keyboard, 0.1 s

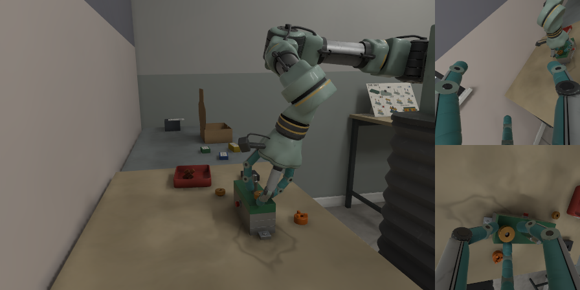R 91 244 582, -31 92 24, 15 -20 97, 37, tips 0 -26 146, 23 14 147, -23 13 146. L 272 12 213, -89 11 44, 46 21 86, 142, tips 0 82 147, 71 -41 147, -71 -41 147. Base. Camera 337, 0 23 97, 100 2 0

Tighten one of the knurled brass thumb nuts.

R> q12 l2 x1
